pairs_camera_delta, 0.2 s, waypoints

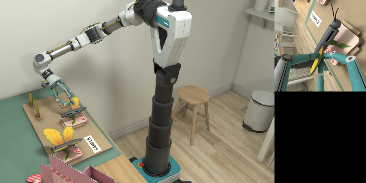R -371 68 1537, 66 75 -4, -36 36 86, 0, tips 0 -7 199, 4 4 199, -4 4 198. Base. Camera 1027, 4 -83 -55

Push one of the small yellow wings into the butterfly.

position x=+1 y=+3 z=+1 rotation rx=-1.5 ry=+0.6 rz=-0.9 grip=+22 thumb thumb_x=+0 thumb_y=+20 thumb_z=-8 index index_x=-21 index_y=-15 index_z=-12 middle middle_x=+20 middle_y=-16 middle_z=-11 | base forward=+0 left=+0 turn_left=+0.0
